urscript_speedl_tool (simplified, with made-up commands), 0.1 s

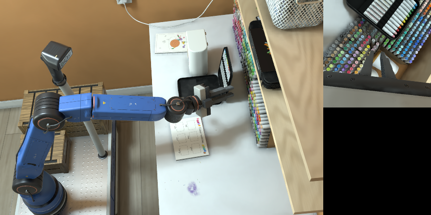R 160 1348 1027, 86 22 45, -2 -88 47, 21. Camera 1544, -8 81 58, 99 10 0

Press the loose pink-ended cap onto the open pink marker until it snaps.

speedl(in_tool([-0.028, 0.001, -0.122, 0.00, 0.00, 0.00]), a=5)
rq_move(214)
